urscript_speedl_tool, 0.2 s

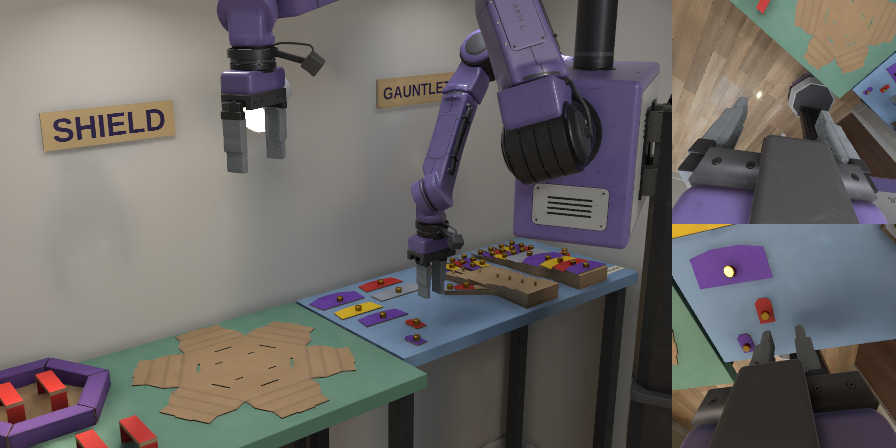R 192 608 1558, 0 100 0, 79 -1 61, 30. L -115 220 1091, 0 100 0, 44 0 90, 94. Base. Camera 687, 0 28 96, 100 2 0

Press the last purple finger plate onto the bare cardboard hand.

speedl(in_tool([-0.100, -0.196, 0.055, -0.01, 0.04, -0.05]), a=5) # right
rq_move(172) # right
speedl(in_tool([0.000, 0.000, 0.000, 0.00, 0.00, 0.00]), a=5) # left
rq_move(0) # left
set_base([0.000, 0.000, 0.00])
